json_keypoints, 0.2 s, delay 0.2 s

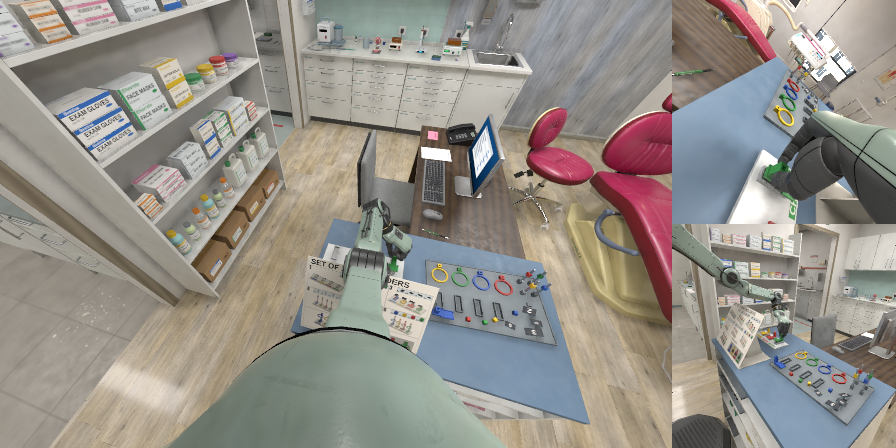R 657 -236 75, -12 3 -99, -31 -95 1, 3, tips 20 40 149, 21 71 150, 8 54 78, -13 51 69. Base. Camera 107 1 944, 64 2 -77, 3 -100 0
{"arm": {"points": [672.1, -239.5, 194.3, 661.0, -224.9, 75.1, 653.9, -246.3, 75.3], "thumb": [19.6, 40.5, 148.9], "index": [21.3, 70.7, 150.1], "middle": [8.2, 53.6, 77.9], "ring": [-13.5, 50.9, 68.8]}, "base": [0.0, 0.0, 0.000]}

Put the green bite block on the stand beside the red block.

{"arm": {"points": [672.1, -238.6, 185.0, 660.6, -225.2, 65.8, 654.3, -244.3, 66.0], "thumb": [19.7, 46.8, 146.4], "index": [22.3, 63.7, 148.1], "middle": [8.1, 53.0, 78.1], "ring": [-13.4, 50.9, 68.7]}}
